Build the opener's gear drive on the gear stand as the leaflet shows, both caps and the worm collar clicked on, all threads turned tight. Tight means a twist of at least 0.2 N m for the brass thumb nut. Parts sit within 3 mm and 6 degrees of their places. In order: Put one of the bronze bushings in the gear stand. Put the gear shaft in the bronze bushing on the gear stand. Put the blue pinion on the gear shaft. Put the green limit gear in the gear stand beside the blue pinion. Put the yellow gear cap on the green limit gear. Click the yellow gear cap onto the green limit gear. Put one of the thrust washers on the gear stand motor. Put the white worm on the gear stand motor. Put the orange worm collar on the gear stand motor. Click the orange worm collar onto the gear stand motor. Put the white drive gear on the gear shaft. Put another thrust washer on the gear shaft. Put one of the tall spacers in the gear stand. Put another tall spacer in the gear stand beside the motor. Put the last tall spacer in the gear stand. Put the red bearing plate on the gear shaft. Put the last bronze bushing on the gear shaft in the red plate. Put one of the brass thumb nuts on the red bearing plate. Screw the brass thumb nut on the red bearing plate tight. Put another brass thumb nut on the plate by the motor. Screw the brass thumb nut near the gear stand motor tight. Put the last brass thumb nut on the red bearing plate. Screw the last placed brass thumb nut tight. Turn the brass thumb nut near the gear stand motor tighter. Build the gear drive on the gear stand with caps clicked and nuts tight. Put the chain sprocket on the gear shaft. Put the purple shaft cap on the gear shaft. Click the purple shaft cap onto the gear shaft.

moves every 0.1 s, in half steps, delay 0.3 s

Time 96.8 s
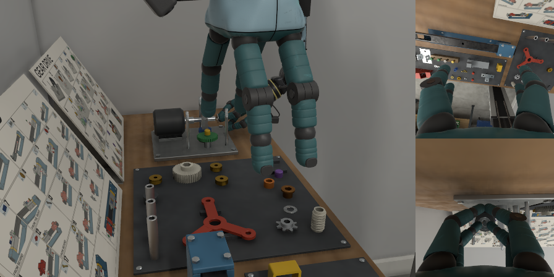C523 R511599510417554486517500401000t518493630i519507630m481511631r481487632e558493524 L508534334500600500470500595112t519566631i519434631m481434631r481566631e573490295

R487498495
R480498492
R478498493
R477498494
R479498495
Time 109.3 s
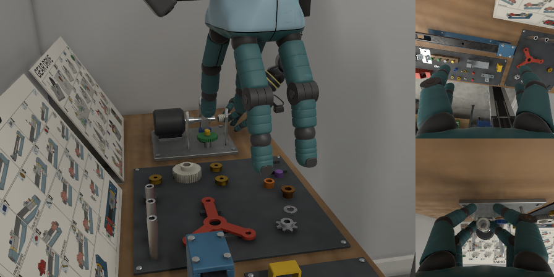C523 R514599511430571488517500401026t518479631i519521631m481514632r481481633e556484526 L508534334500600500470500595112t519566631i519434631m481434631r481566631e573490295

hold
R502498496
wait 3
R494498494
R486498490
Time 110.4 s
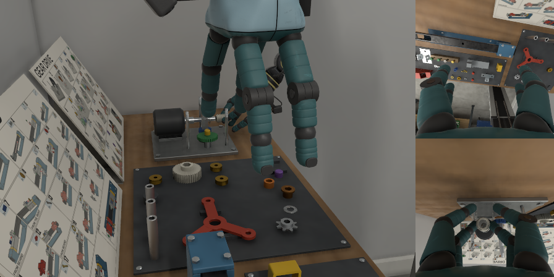C523 R512599510430571488517500401026t518479631i519521631m481514632r481481633e556484525 L508534334500600500470500595112t519566631i519434631m481434631r481566631e573490295

R453496491
R463498491
R477498494
hold
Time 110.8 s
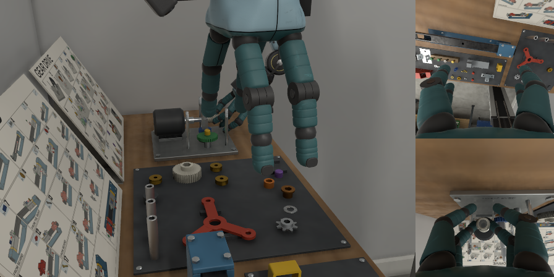C523 R504599509430571488517500401026t518479631i519521631m481514632r481481633e555485525 L508534334500600500470500595112t519566631i519434631m481434631r481566631e573490295

hold
hold
Rm500499499r500507498
Rr500502500
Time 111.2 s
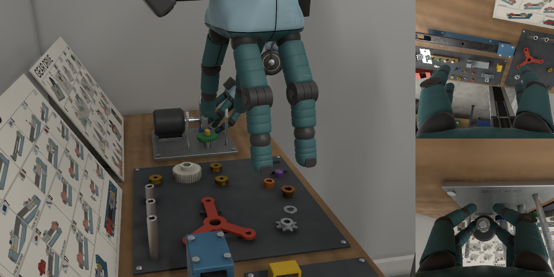C523 R501599508430571488517500401026t518479631i519521631m481514632r481481633e555485525 L508534334500600500470500595112t519566631i519434631m481434631r481566631e573490295

Rt500499500i500501500m500501500r500499500
Rt500496500i500504500m500502500r500496500
Rt500499500i500501500m500502500
Ri500499500
Ri500498500m500507499r500496499
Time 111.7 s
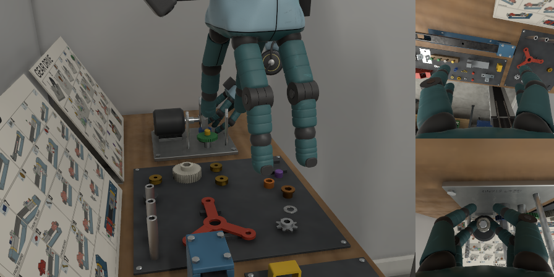C523 R501599508430571488517500401027t518478631i519522631m481516632r481480633e555486525 L508534334500600500470500595112t519566631i519434631m481434631r481566631e573490295

Rm500505499r500499499
Rr500501498
Rt500501500
Rr500502499
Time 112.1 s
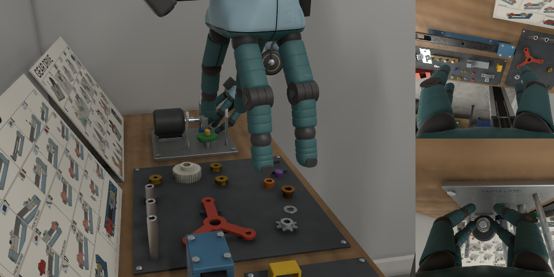C523 R501599508430571488517500401028t518478631i519522631m481520632r481476633e555486525 L508534334500600500470500595112t519566631i519434631m481434631r481566631e573490295

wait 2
R524498503501500494500t500498500i500502500m500501500r500499500
R545496506502502489500
R569494499504502478500
R580492487506504469500
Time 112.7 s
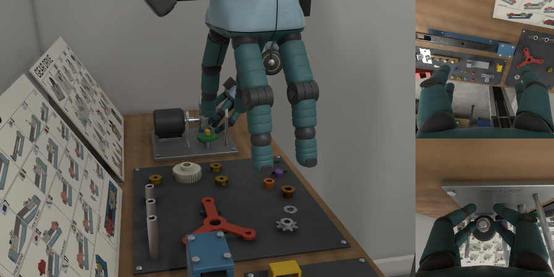C523 R501599508430571488517500401027t518479631i519522631m481522631r481478631e555485525 L508534334500600500470500595112t519566631i519434631m481434631r481566631e573490295

R579492466508504461500
R572490446507506457500
R563490429506506452500
R554490420505504451500
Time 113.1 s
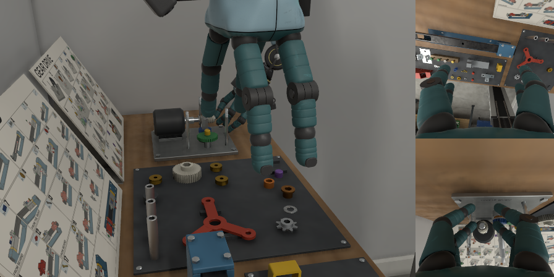C523 R512598508440580491515501401031t518477631i519523631m481523631r481477631e555479526 L508534334500600500470500595112t519566631i519434631m481434631r481566631e573490295

R548490417504504449500
R542490416504504449500
R539490415502504450500
R538490417502504450500
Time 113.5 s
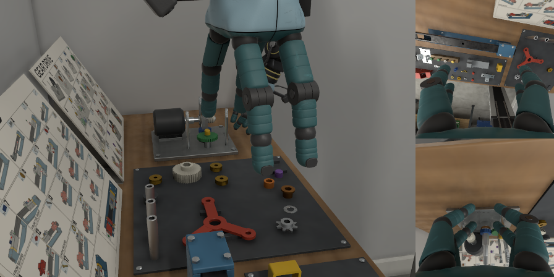C523 R522597497462593497511501401031t518477631i519523631m481523631r481477631e554475526 L508534334500600500470500595112t519566631i519434631m481434631r481566631e573490295

R533490417501504448500
R528490416503504447500
R524490414503504447500
R518490413501504448500
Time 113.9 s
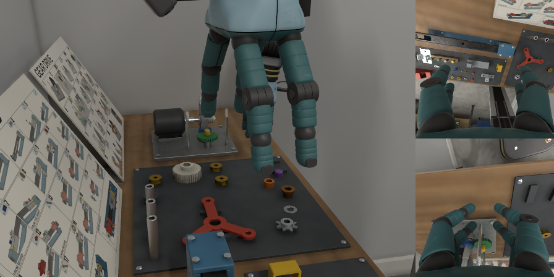C523 R529596484489599500508501400031t518477631i519523631m481523631r481477631e553481525 L508534334500600500470500595112t519566631i519434631m481434631r481566631e573490295

R514492411501504448500e473596460
R509492410502504450500
R505492407502504450500
R499492406501506451500
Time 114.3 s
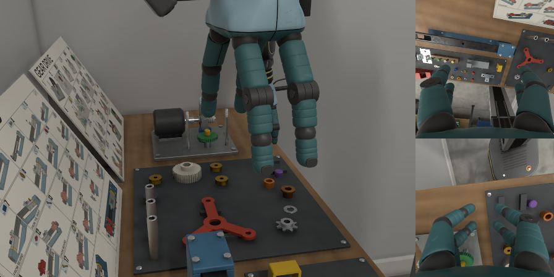C523 R532595470519598501506500400031t518476631i519523631m481523631r481477631e550495521 L508534334500600500470500595112t519566631i519434631m481434631r481566631e573490295

R497494403501506451500
R494496402500504454500
R495498407501504458500
R494500417501504466500
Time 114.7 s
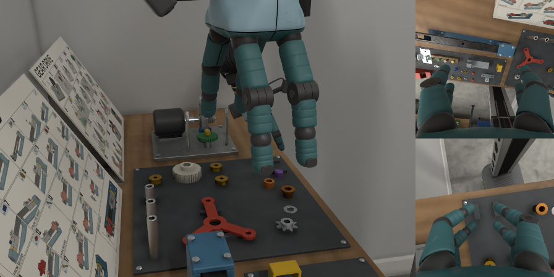C523 R533594455546589501502500400031t518476631i519523631m481523631r481477631e544511509 L508534334500600500470500595112t519566631i519434631m481434631r481566631e573490295

R497508439501502473500
R499512460500502483500
R501512480
hold
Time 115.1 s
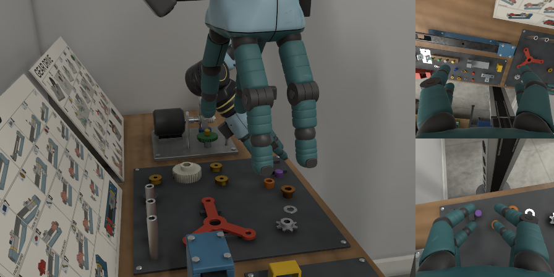C523 R532593440566575500500500400031t518477631i519523631m481523631r481477631e538521494 L508534333500600500470500595112t519566631i519434631m481434631r481566631e573490295

R502502499500500500500
hold
hold
hold
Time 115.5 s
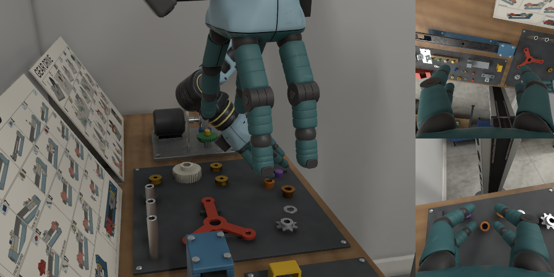C523 R532595436570571500499500400031t518477631i519523631m481523631r481477631e537523490 L508534333500600500470500595112t519566631i519434631m481434631r481566631e573490295

hold
hold
hold
R502500503
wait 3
R503516501
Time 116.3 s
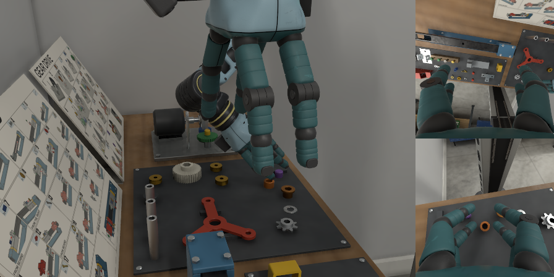C523 R532595437570571500499500400031t518477631i519523631m481523631r481477631e537523490 L508534333500600500470500595112t519566631i519434631m481434631r481566631e573490295

R504532499
R503538498
R502534499
R503522501
hold
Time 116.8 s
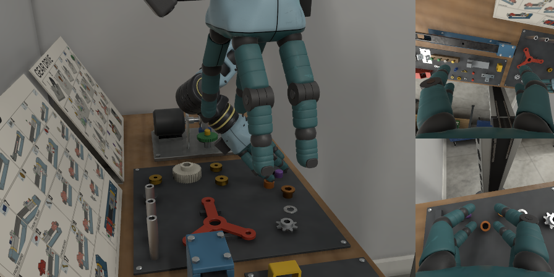C523 R532598437571571500499500400031t518476631i519523631m481523631r481477631e538524488 L508534333500600500470500595112t519566631i519434631m481434631r481566631e573490295

hold
hold
hold
Rt500502500i500498500m500496501r500504501
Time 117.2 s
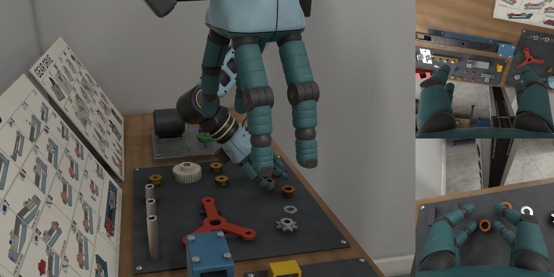C523 R532602437571571500499500400031t518477631i519523631m481523631r481477631e538525487 L508534333500600500470500595112t519566631i519434631m481434631r481566631e573490295

hold
Rm500495501r500505501
Rm500494500r500506500
Rm500493499r500507499
Rr500506499
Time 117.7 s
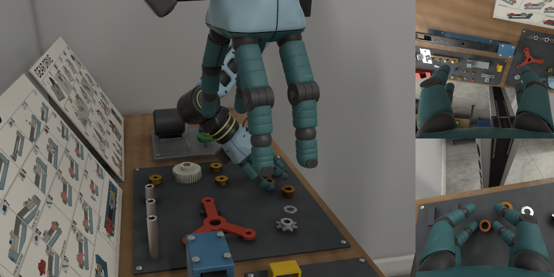C523 R532602437570571500499500400028t518478631i519522631m481520632r481480632e538525487 L508534333500600500470500595112t519566631i519434631m481434631r481566631e573490295

Rr500508498
hold
hold
R501484509499500506500
R499472520500498510500
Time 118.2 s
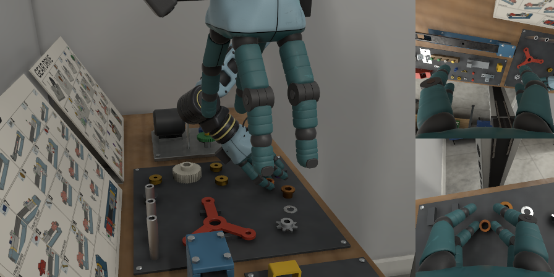C523 R532602437570571500499500400027t518478631i519522631m481518632r481484632e538525487 L508534333500600500470500595112t519566631i519434631m481434631r481566631e573490295

R498468543500498522500
R495474564500496532500
R494484581498496540500
R494488588499496544500
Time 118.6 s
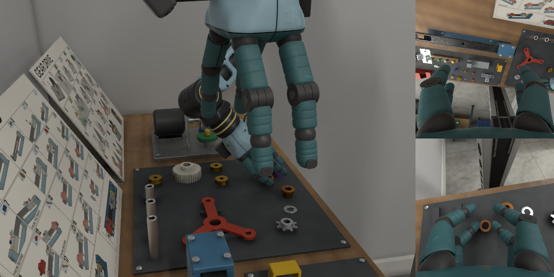C523 R532599439566575500500500400027t518478631i519522631m481518633r481484632e539523492 L508534333500600500470500595112t519566631i519434631m481434631r481566631e573490295

R494492588498494547500
R494494584498494547500
R494496581498494547500
R495498578498494547500
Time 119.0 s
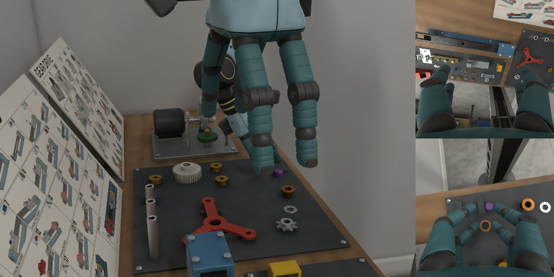C523 R530597454545589501502500400027t518478631i519522631m481518633r481484632e544512508 L508534334500600500470500595112t519566631i519434631m481434631r481566631e573490295

R495498578498494547500
R494500577496494548500
R494500577496494548500
R493500575495494549500
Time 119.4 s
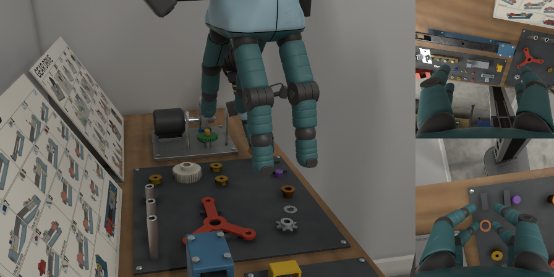C523 R528597467519598502506501400027t518478631i519522631m481518633r481484632e550498520 L508534334500600500470500595112t519566631i519434631m481434631r481566631e573490295

R493500575494494548500
R493502575494494548500
R494502577494494548500
R492502578494494548500
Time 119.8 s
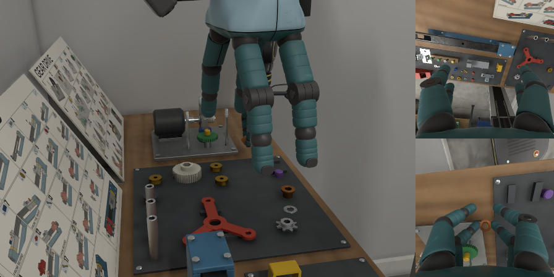C523 R526598480490600500509501400027t518478631i519522631m481518633r481484632e553484524 L508534334500600500470500595112t519566631i519434631m481434631r481566631e573490295

R489504580494494548500
R487504581492494549500
R481504583492494549500
R476504582492494549500
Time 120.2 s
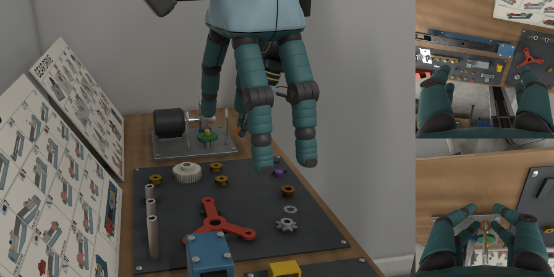C523 R523598493464593496512501401027t518478631i519522631m481518633r481484632e554477525 L508534334500600500470500595112t519566631i519434631m481434631r481566631e573490295

R468502570491496544500
R463502552492496539500
R460502530495498528500
R465500512496498519500
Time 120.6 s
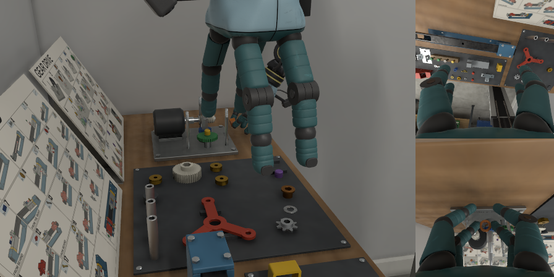C523 R519599507441580491515500401027t518478631i519522631m481518633r481484632e555480526 L508534334500600500470500595112t519566631i519434631m481434631r481566631e573490295

R477498501
R489498498
hold
R500498500501500502500
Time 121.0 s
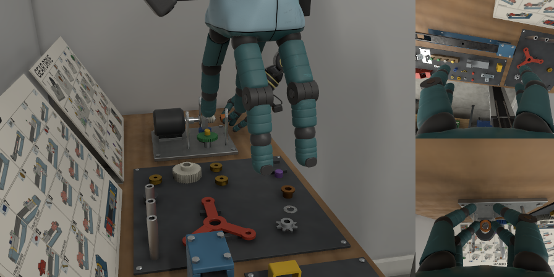C523 R512599511431571488517499401027t518478631i519522631m481518633r481484632e556484526 L508534334500600500470500595112t519566631i519434631m481434631r481566631e573490295

R502498499
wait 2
R494500499
R488500496
R482500495
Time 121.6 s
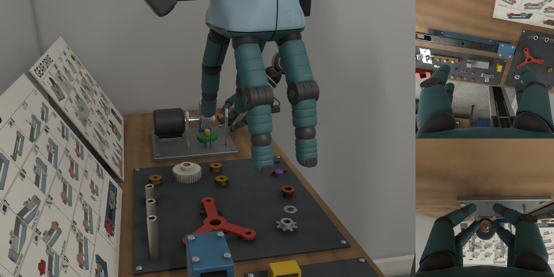C523 R512599511430571488517500401027t518478631i519522631m481518633r481484632e556484525 L508534334500600500470500595112t519566631i519434631m481434631r481566631e573490295

R481498493
R479498495
R482498495
hold
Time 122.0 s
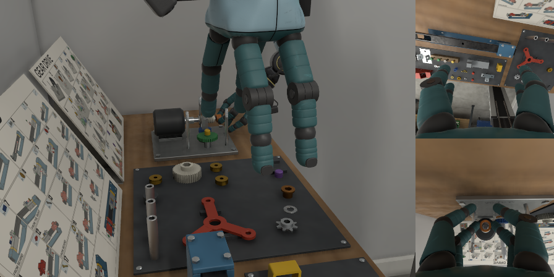C523 R509599510430571488517500401027t518478631i519522631m481518633r481484632e555485525 L508534334500600500470500595112t519566631i519434631m481434631r481566631e573490295

R496498498
hold
hold
hold
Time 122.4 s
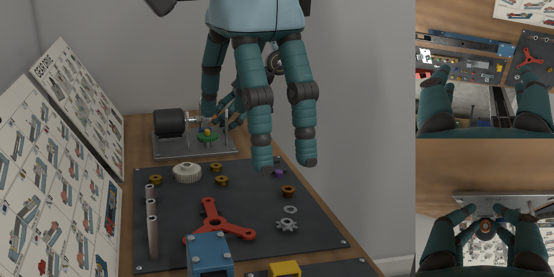C523 R507599510430571488517500401027t518478631i519522631m481518633r481484632e555485525 L508534334500600500470500595112t519566631i519434631m481434631r481566631e573490295

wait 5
Rm500497499r500503499
Rm500499500r500499500
Rt500498500i500502500m500502500r500498500
Rt500499500i500501500m500503500r500497500
Ri500499500
Ri500499500m500502500r500498500
Rt500501500m500503499r500495499
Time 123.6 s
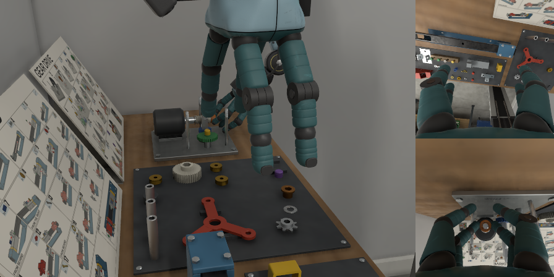C523 R506599510430571488517500401028t518478631i519522631m481519633r481482632e555485525 L508534334500600500470500595112t519566631i519434631m481434631r481566631e573490295

Rm500501499r500497499
hold
Rm500499499
hold
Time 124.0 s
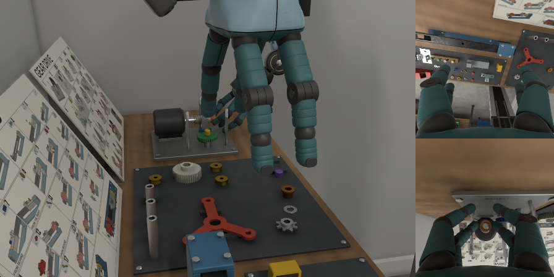C523 R506599510430571488517500401028t518478631i519522631m481522632r481479632e555485525 L508534334500600500470500595112t519566631i519434631m481434631r481566631e573490295

hold
R513494498
R522490500
R524486500
R520484501
R513488501
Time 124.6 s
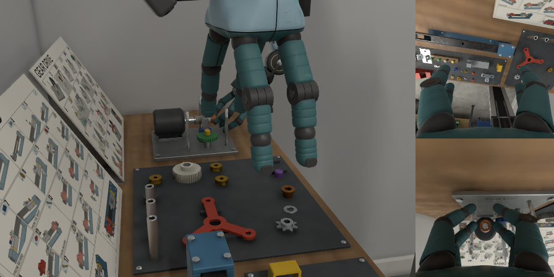C523 R508598510430571488517500401027t518478631i519522631m481521631r481478631e555484525 L508534334500600500470500595112t519566631i519434631m481434631r481566631e573490295

R507492500
hold
hold
hold
